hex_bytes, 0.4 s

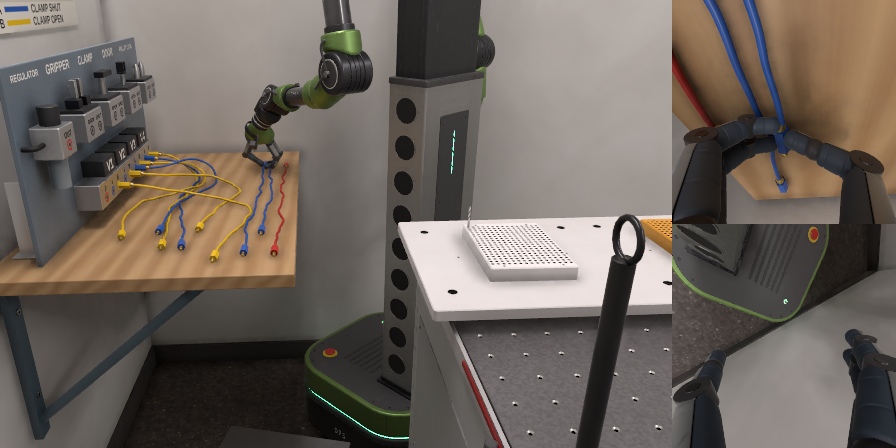R 325 723 1723, -37 92 15, -89 -40 22, 126, tips 0 -75 146, 12 74 147, -12 74 147. L -227 492 1717, 5 97 23, -97 0 23, 4, tips 0 9 127, 12 -12 130, -12 -12 132. Base. Camera 1346, 0 37 93, 100 1 0

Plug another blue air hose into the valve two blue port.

8008008008008008000008008008008008008008008008007B97FC6B1800800800FFF8008388468007CD8288007D0823800800800
